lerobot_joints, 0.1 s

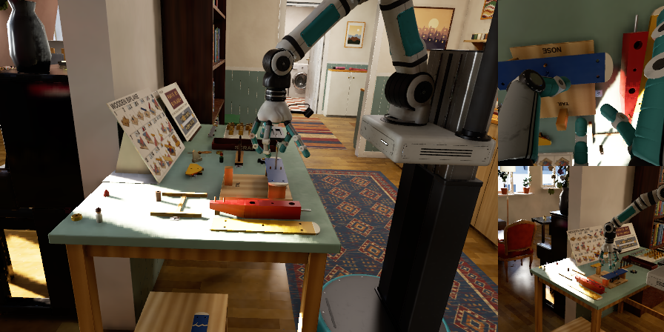R joints -18 18 115 0 47 -13, 505 144 158, -1 0 -100, 86 51 -1, 56, tips 0 -36 146, 113 -36 129, 22 30 147, -21 29 147, -113 -37 129. Torso joints 709. Base. Camera 591 1127 455, -2 -94 -34, -100 0 4
{"j1.pos": -17.9, "j2.pos": 18.1, "j3.pos": 115.2, "j4.pos": 0.0, "j5.pos": 46.9, "j6.pos": -13.0, "grip.pos": 36, "thumb_x.pos": 0.0, "thumb_y.pos": -35.6, "thumb_z.pos": 146.4, "index_x.pos": 112.5, "index_y.pos": -36.5, "index_z.pos": 129.4, "middle_x.pos": 21.6, "middle_y.pos": 29.6, "middle_z.pos": 146.7, "ring_x.pos": -21.1, "ring_y.pos": 29.4, "ring_z.pos": 146.7, "little_x.pos": -112.6, "little_y.pos": -36.7, "little_z.pos": 129.2, "t1.pos": 709.1, "forward.pos": 0.0, "left.pos": 0.0, "turn_left.pos": 0.0}

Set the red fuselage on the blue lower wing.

{"j1.pos": -21.8, "j2.pos": 22.4, "j3.pos": 111.7, "j4.pos": -0.1, "j5.pos": 46.2, "j6.pos": -26.5, "grip.pos": 30, "thumb_x.pos": 0.0, "thumb_y.pos": -34.6, "thumb_z.pos": 146.4, "index_x.pos": 112.5, "index_y.pos": -36.5, "index_z.pos": 128.4, "middle_x.pos": 20.6, "middle_y.pos": 28.6, "middle_z.pos": 146.7, "ring_x.pos": -20.1, "ring_y.pos": 27.4, "ring_z.pos": 146.7, "little_x.pos": -113.5, "little_y.pos": -36.7, "little_z.pos": 129.2, "t1.pos": 709.1, "forward.pos": -0.1, "left.pos": 0.0, "turn_left.pos": 0.0}
